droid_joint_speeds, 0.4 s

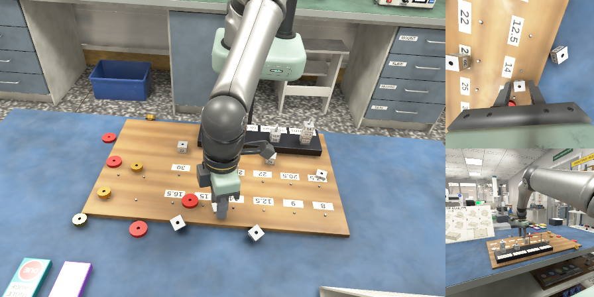R joints -9 65 -27 58 27 63 55, 724 -39 26, 0 0 -100, 95 32 0, 37. Torso joints 505. Base. Camera 1186 -27 579, -76 -2 -65, -6 100 5

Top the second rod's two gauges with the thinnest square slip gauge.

[0.00, 0.00, 0.00, 0.00, 0.00, 0.00, -0.01, 1.00, 0.000, 0.000, 0.000, 0.000]
